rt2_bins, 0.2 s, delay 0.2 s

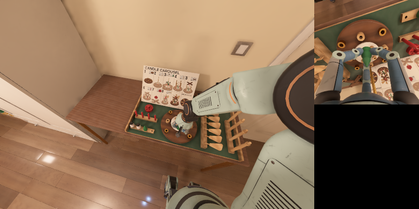R 344 162 136, 10 10 -99, 71 69 15, 20, tips 0 -18 146, 15 9 146, -16 9 146. Base. Camera 42 228 744, 58 15 -80, 25 -97 0

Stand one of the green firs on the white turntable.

0 135 123 115 128 127 133 246 128 128 128 128 128 128 128 128 128 128 128 128
